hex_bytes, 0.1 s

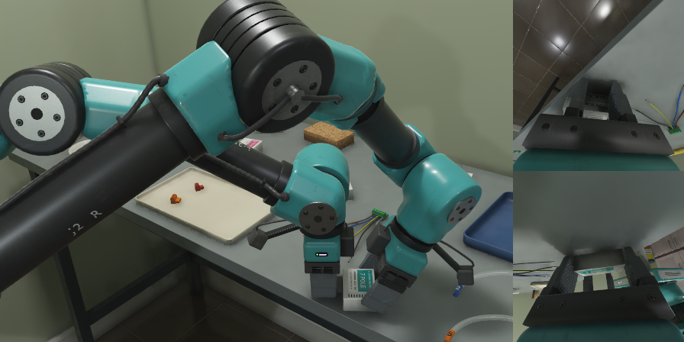R 137 602 739, -49 87 5, -11 -1 -99, 74. L 60 606 761, 0 100 1, 12 -1 99, 35. Camera 1405, -4 46 88, 100 8 0

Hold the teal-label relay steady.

8008008008008008005067FC7FC7F7800800800FF0
